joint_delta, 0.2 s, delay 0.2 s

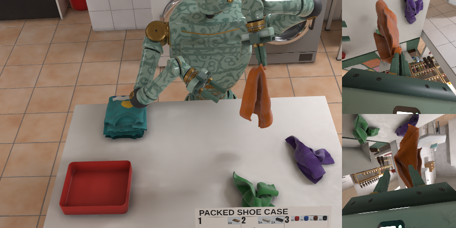R joints 66 18 -35 126 -154 86 171, 520 25 269, 51 80 -32, -85 53 0, 49. L joints 156 32 -98 95 143 -123 76, 528 181 429, 54 17 -82, 30 87 38, 4. Torso joints 208. Base. Camera 1802 -31 1455, -70 -8 -71, -4 100 -8

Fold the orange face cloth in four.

R564472469416523528470497 L500500499500500500502496 B500500500
